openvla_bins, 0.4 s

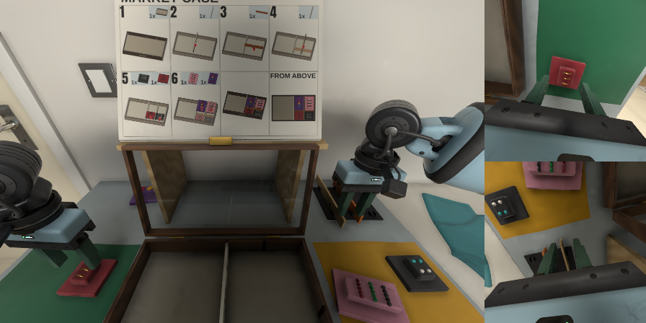R 252 112 413, -1 85 53, -100 -2 0, 31. L -322 191 345, -1 85 53, -100 -3 4, 60. Base. Head 0 32. Camera 414, 0 -85 -53

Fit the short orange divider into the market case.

163 95 186 128 130 128 71 128 128 128 128 128 128 139 128 128 128 128 128
